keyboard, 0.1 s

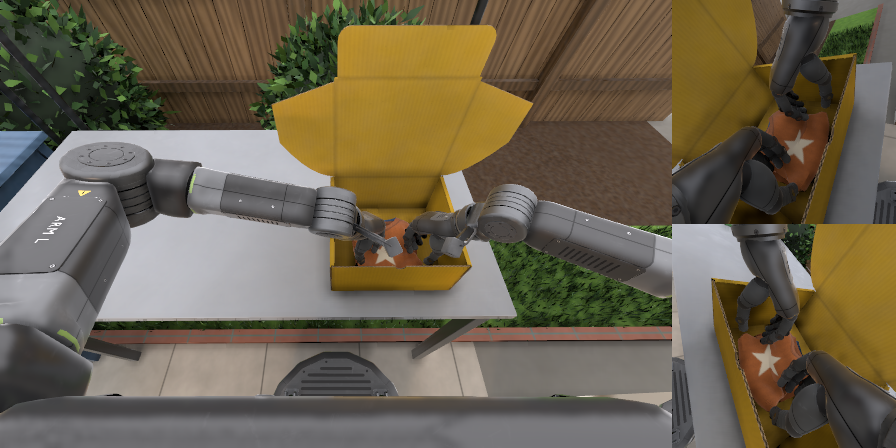R 190 539 289, 0 99 -17, -62 13 78, 28, tips 15 25 124, 21 69 125, 4 68 125, -13 69 121, -27 71 109. L 70 539 290, 0 99 -17, -61 -13 -78, 29, tips 15 -25 124, 21 -69 126, 4 -69 125, -12 -69 122, -27 -71 110. Base. Head 0 54. Camera 630, 0 82 57, 100 0 0

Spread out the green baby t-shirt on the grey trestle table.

R> d2 r9 w1 i1 L> a1 r10 w2 i1
